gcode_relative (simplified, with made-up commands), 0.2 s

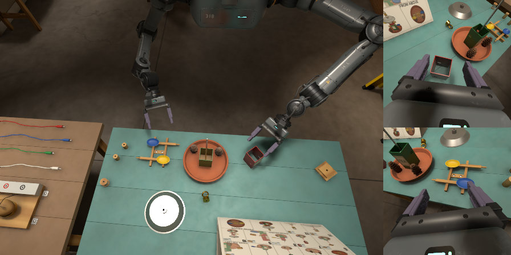R 453 -273 89, 77 28 -57, 34 -94 0, 94. L 556 164 129, 55 -58 -60, -73 -69 -1, 82. Base. Camera 953 -59 995, -47 -7 -88, -9 100 -3

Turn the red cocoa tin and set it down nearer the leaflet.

T2 G91 G1 X1.2 Y12.6 Z-3.4 A-0.2 B-0.3 C-2.8 S81.6
